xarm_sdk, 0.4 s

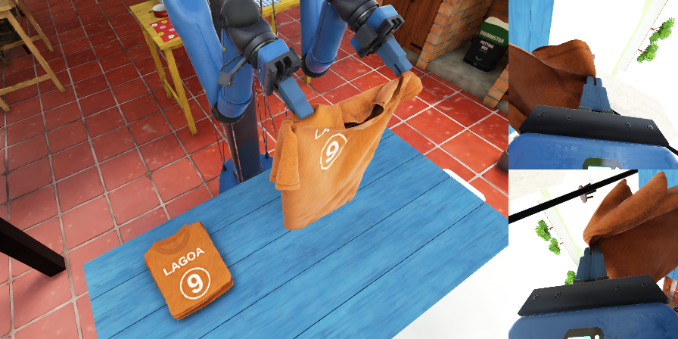R 560 -198 1325, 90 0 -44, -43 17 -88, 3. L 559 69 1305, 90 0 -44, 43 18 89, 2. Base. Camera 863 -468 1676, -55 28 -79, 54 84 -7
right.set_servo_cartesian([559.7, -198.4, 1324.9, -116.4, 9.0, -94.5])
right.set_gripper_position(30)
left.set_servo_cartesian([559.0, 68.9, 1304.9, 116.2, 9.2, 94.5])
left.set_gripper_position(22)
base.move(0.0, 0.0, 0.0)

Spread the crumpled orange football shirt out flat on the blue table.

right.set_servo_cartesian([559.6, -198.4, 1325.1, -116.3, 8.9, -94.5])
right.set_gripper_position(4)
left.set_servo_cartesian([558.9, 69.0, 1305.0, 116.1, 9.1, 94.5])
left.set_gripper_position(16)
base.move(-42.7, -12.0, -0.3)
